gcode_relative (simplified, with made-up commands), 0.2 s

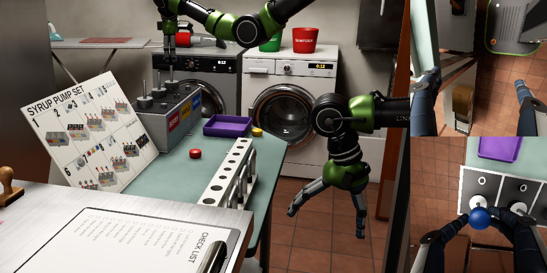R 695 -483 1052, -1 0 -100, -21 98 0, 32, tips 0 -24 145, 12 24 146, -12 24 146. L 130 218 846, 25 0 -97, -97 3 -25, 126, tips 0 75 145, 12 -74 147, -12 -74 147. Base. Camera 181 1076 1340, 23 -91 -34, -97 -24 -1

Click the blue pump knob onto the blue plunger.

T1 G91 G1 X0.2 Y-0.5 Z-0.4 A0.0 B0.0 C0.0 S15.2
T1 M100 (thumb) 0.0 7.5 -2.3
T1 M100 (index) 0.0 -6.0 -1.7
T1 M100 (middle) 0.0 -5.9 -1.2
T2 G91 G1 X0.1 Y-0.3 Z0.1
